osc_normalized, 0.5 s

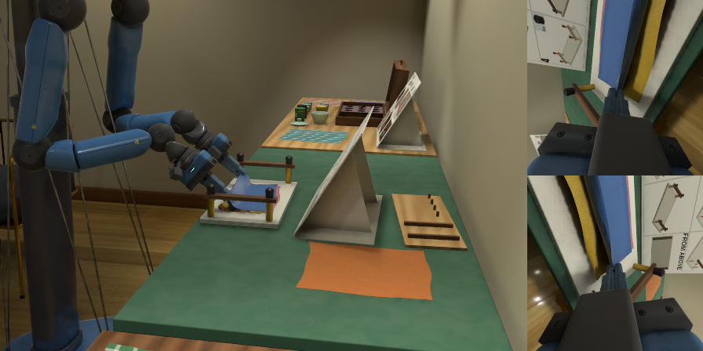R 461 -126 858, 76 5 -65, 65 4 76, 2. L 448 108 858, 76 5 -65, -65 -4 -76, 2. Base. Camera 841 -1682 1338, -17 95 -26, 98 18 2

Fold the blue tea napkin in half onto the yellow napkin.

[-0.054, -0.003, -0.064, 0.003, -0.024, 0.000, 1.00, -0.059, -0.002, -0.064, -0.001, -0.008, -0.001, 0.98, 0.000, 0.000, 0.000]
